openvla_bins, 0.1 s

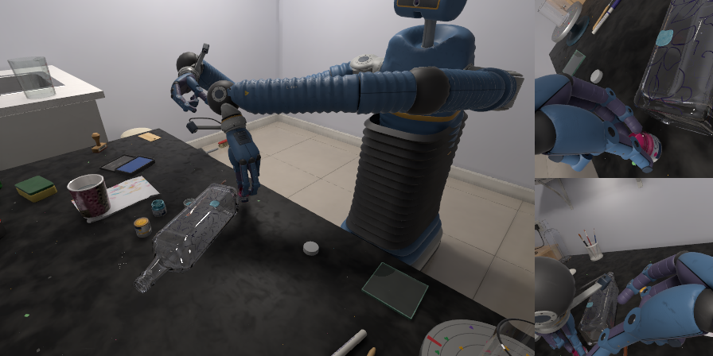R -178 -203 821, 65 69 -30, -66 32 -68, 40, tips 16 2 143, 15 81 142, 6 35 81, -9 31 70. L -64 25 766, 3 86 52, -52 -43 74, 24, tips 15 -23 145, 24 -62 143, 6 -62 142, -9 -35 58. Camera 459, -1 -86 -50

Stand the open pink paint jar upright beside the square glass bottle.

128 128 128 128 128 128 88 128 128 128 128 128 128 128 128 128 128 128 128 129 130 129 128 128 128 20 128 128 128 128 128 128 128 128 128 128 128 128
